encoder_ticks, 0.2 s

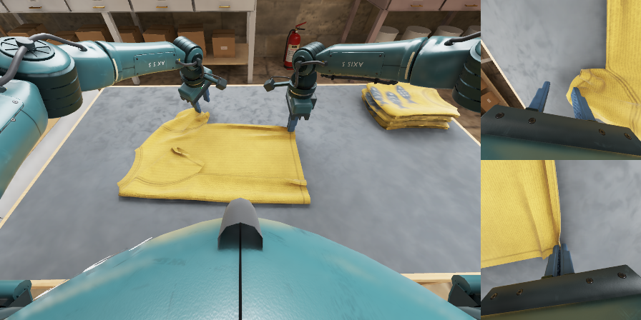R joints 96 24 -115 69 -76 72 -48, 568 -160 862, 0 0 -100, 100 0 0, 2. L joints 92 12 -113 49 -86 59 -82, 678 133 868, 33 1 -94, -81 52 -28, 42. Torso joints 361. Base. Head 0 52. Camera 105 0 1282, 62 0 -79, 0 -100 0
3142,2315,745,2829,1181,2865,1500,2,3096,2187,758,2603,1073,2718,1111,42,361,0,0,2048,2048,2638

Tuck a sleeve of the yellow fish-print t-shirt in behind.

3142,2315,745,2829,1181,2864,1500,0,3089,2171,755,2581,1057,2694,1118,42,361,0,0,2048,2048,2638
